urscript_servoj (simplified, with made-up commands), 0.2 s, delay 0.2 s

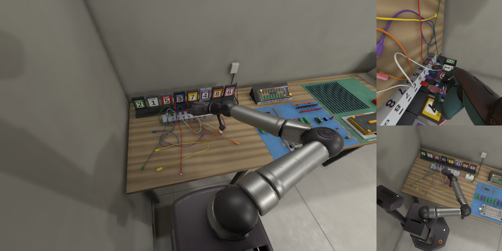R joints 70 82 76 105 -48 16 -112, 617 -27 119, 82 2 -57, -5 100 -4, 4, tips 19 33 107, 19 59 108, 7 45 62, -10 43 56, -22 42 51. Torso joints 684. Base. Camera 15 137 762, 60 -12 -79, -19 -98 0
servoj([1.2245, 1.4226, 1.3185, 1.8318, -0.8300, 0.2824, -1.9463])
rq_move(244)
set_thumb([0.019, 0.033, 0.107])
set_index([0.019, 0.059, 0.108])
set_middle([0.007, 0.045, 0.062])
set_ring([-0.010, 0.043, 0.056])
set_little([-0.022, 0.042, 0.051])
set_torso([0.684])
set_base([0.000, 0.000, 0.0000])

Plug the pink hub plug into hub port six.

servoj([1.1520, 1.6676, 1.3347, 1.6851, -0.9354, 0.2250, -2.1482])
rq_move(255)
set_thumb([0.020, 0.051, 0.096])
set_index([0.022, 0.041, 0.096])
set_base([0.000, 0.000, 0.0001])
